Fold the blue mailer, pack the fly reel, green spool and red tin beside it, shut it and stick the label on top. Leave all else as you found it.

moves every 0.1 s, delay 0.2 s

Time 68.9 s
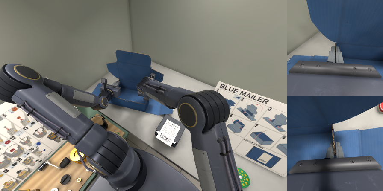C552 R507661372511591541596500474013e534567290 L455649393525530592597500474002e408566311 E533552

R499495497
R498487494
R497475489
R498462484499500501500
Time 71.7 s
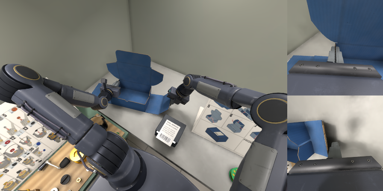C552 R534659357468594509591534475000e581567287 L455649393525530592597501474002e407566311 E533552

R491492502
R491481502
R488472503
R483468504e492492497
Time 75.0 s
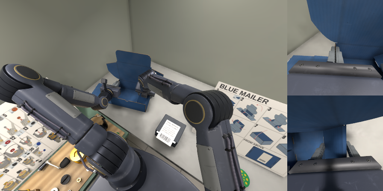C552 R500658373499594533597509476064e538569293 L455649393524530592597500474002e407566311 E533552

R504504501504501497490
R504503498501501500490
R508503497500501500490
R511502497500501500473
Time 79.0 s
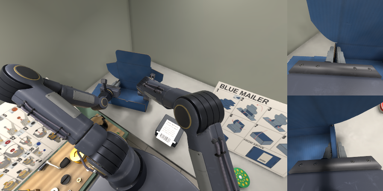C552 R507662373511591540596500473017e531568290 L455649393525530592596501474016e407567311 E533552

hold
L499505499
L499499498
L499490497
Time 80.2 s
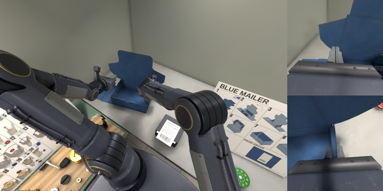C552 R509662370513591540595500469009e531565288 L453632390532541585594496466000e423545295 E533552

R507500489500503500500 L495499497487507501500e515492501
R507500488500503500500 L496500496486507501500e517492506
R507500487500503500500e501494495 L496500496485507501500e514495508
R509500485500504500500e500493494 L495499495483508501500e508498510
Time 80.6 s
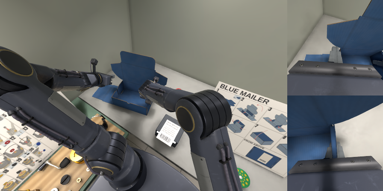C553 R511662366515591539594500465009e531563286 L451632389539557572590490459000e428542293 E533552

R511500481500506500500e499491492 L493499494479510501500e501503512
R511500481500506500500e498491491 L491501494479509503500
R509500483500505500500e497492492 L490504496482507505500
R509500484500505500500e497493493 L490506498485506506500e498507518
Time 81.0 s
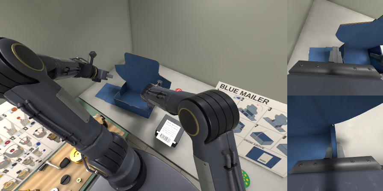C553 R515662359517591538591500458009e531559282 L448632388546574549585479451000e432540297 E533552

R507500486500504500500e498495493 L491507500488505507500e508504522
R506500489500503500500e498497495 L494506502491504508500e517501521
R505500491500503500500e498497497 L494506503493502509500e520499520
R505500491500503500500e498497497 L493506503495502509500e523499520
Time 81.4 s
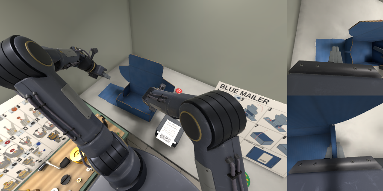C553 R518662353520591537588500453009e530555279 L444634388542586529583477449000e432543304 E533552

R504500492500502500500e499498497 L493507503495502508500e523500520
R505500491500502500500e499498497 L493508504494502509500e525502522
R505500490500503500500e499497496 L490510506493502512500e531505527
R506500489500503500500e498497496 L488512507492503515500e535508530
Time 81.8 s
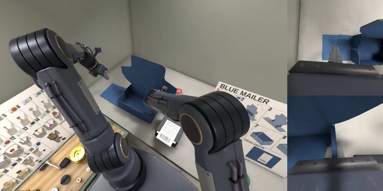C553 R520662351521591536586500450009e530554277 L442637389534592521583481448000e441543312 E533552

R506500489500503500500e498497496 L487514508492503516500e538512532
R506500489500503500500e498497496 L486520508491503517500e537518535
R505500490500503500500e498498496 L487527507492503515500e534523535
R503500494e499499498 L491535504495502510500e527525532
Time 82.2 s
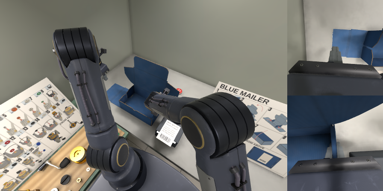C553 R523662346523591535584500445009e529552275 L436643393513599508584493446000e455546324 E533552

Re500501500 L495538501497501506500e523525528
L498531499e517521521
L500520499e511514513
L501510499e506508507
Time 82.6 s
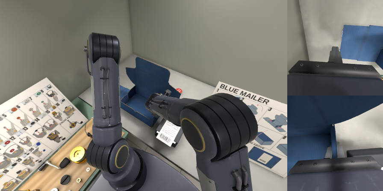C553 R524662344524591535583500444009e529551273 L433658395500600499583500444000e467556337 E533552

hold
hold
hold
L503509499e505507505
L506518499501501500500e511513510
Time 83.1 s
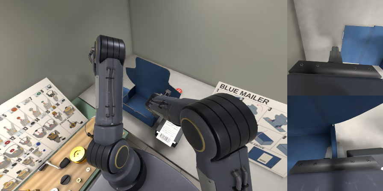C553 R523662344524591535583500444009e529551273 L433662395500600500583500444000e470560341 E533552

L507515498e512511508
L505503497e509505503
L505500496e508503501
L507500495e508501500
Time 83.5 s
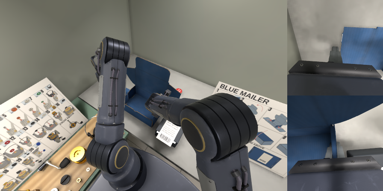C553 R523662344524591535583500444009e529551273 L435667395500600501582501443000e473563343 E533552

L506499495e508501500
L505497496499500499500e507502501
L503491497498500497500e505502501
L504484497496500495500
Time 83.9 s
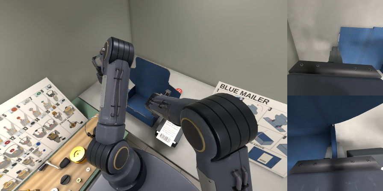C553 R524662344524591535583500444009e529551273 L436667394500600501582501443000e477563343 E533552

L507478495494500491500
L510475492492500488500
L513476490490500485500
L516481488490500485500
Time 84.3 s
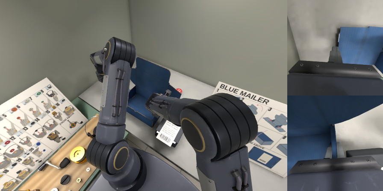C553 R524662344524591534583499444009e529551273 L438661393506600496582493444000e477563343 E533552

L517491488491500488500
L518501487494500491500
L517509487496500495500
L514511488
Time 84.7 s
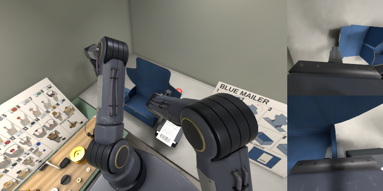C553 R524662344524591534583499444009e529551273 L443654390524596484579471446000e471563343 E533552

L514511489
L515510489
L514509490
L509502493
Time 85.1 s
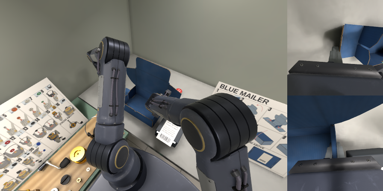C552 R524662344524591534583499444009e529551274 L448657386528594481578466447000e473562343 E533552

L507486494
L509475492
L513469490
L517467487
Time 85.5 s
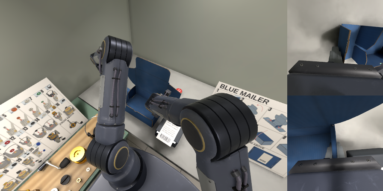C553 R524662344524591535583500444009e529551273 L452657383528594481578466447000e475560341 E533552

L522469483e503475472
L524472481
L516483487
L506493495
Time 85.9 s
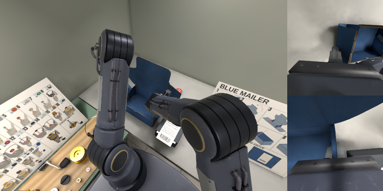C553 R523662344524591535583500444009e529551273 L459645378528594481578466447000e477550331 E533552

hold
hold
hold
L503497497500500499534
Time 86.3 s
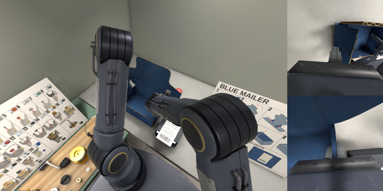C553 R523662344524591535583500444009e529551273 L463641375528594481578466447000e478546326 E533552

L506496496500500499540
L507496494500500500540
L508497494501501500540
L509498492501500500540
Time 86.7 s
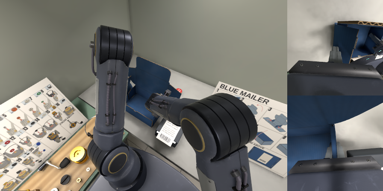C553 R523662344524591535583500444009e529551273 L465640375529594481578466447000e478546325 E533552

L512500491500500500540
L516502488500500500530
L518506486500500500500
L516512487499500499500
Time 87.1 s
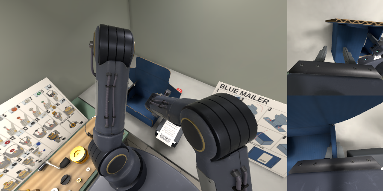C553 R523662344524591535583500444009e529551273 L469640372528594481577466447056e479544322 E533552

L514517490498500497500
L514519490498500497500
L514517489500500499500
L512517493507500501500
